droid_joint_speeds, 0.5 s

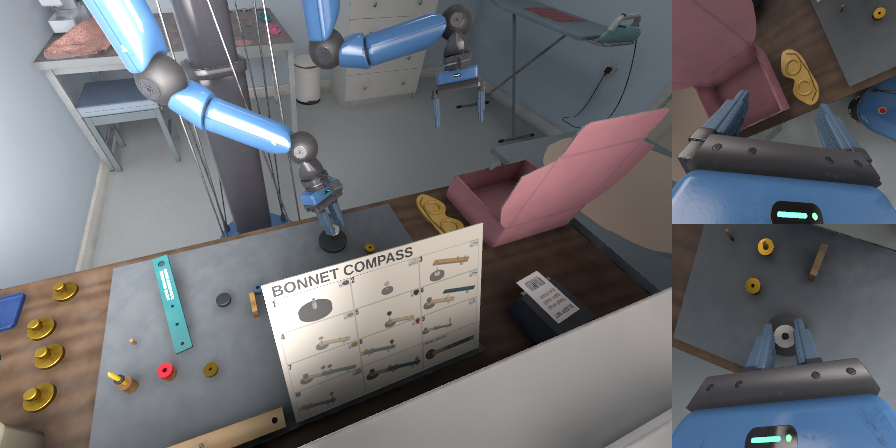R joints -49 5 69 -20 -49 -139, 420 92 81, 47 15 -87, 31 -95 0, 29. L joints 51 1 111 26 -94 83, 415 472 288, 51 -7 -86, -69 -63 -36, 94. Torso joints 845. Base. Camera 855 -206 689, -54 38 -75, 53 85 4

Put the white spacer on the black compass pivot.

[0.00, 0.02, -0.10, -0.02, 0.07, 0.04, 0.78, 0.00, 0.00, 0.00, 0.00, 0.00, 0.00, 0.00, 0.000, 0.000, 0.000, 0.000]
